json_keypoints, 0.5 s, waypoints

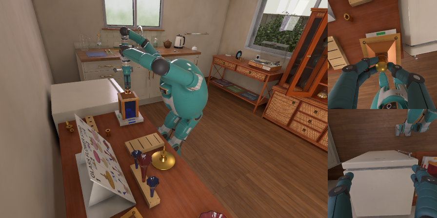R 324 -415 330, 0 0 -100, 0 100 0, 126, tips 0 -75 146, 12 74 147, -12 74 147. L 455 -9 266, -2 1 -100, -28 -96 -1, 17, tips 0 18 145, 12 -16 147, -12 -16 146. Base. Camera 818 1030 737, -47 -72 -51, -86 51 8
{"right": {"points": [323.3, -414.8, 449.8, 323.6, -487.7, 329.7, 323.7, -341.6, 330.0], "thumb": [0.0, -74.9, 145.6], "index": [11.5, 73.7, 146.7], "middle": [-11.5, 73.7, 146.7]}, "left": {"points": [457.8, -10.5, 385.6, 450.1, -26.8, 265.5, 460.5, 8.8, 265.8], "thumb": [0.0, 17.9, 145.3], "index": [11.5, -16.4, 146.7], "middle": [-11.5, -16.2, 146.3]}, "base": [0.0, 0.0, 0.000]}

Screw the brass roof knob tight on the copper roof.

{"right": {"points": [323.4, -414.7, 449.9, 323.8, -487.5, 329.7, 323.8, -341.4, 330.0], "index": [11.5, 73.6, 146.8], "middle": [-11.5, 73.6, 146.8]}, "left": {"points": [455.3, -11.2, 384.5, 443.5, -9.4, 264.6, 465.6, -6.8, 264.5], "thumb": [0.0, 2.6, 138.8], "index": [11.5, -4.4, 142.8], "middle": [-11.5, -5.1, 142.2]}, "base": [0.1, 0.0, 0.000]}
